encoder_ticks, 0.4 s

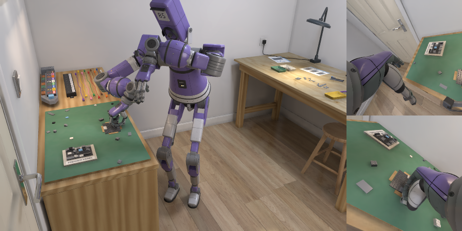R joints 81 49 -64 126 29 -114 108, 466 -221 13, 3 0 -100, 65 -76 2, 0, tips 17 40 105, 20 50 105, 7 43 71, -10 40 63. L joints 132 16 -78 99 66 -98 79, 531 -38 251, 0 0 -100, -100 0 0, 96, tips 15 12 123, 21 -106 124, 4 -106 125, -13 -107 122. Torso joints 364. Base. Camera 1640 487 766, -84 -29 -46, -32 95 0
2965,2602,1318,3483,2374,749,3276,0,17,40,105,20,50,105,7,43,71,-10,40,63,3553,2232,1165,3175,2800,933,2941,96,15,12,123,21,-106,124,4,-106,125,-13,-107,122,364,0,0,2048

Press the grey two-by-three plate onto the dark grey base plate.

2943,2598,1300,3458,2356,779,3275,0,20,55,97,22,38,99,7,43,66,-10,41,58,3553,2229,1163,3165,2800,936,2935,96,15,12,123,21,-106,124,4,-106,125,-13,-107,122,363,0,0,2048
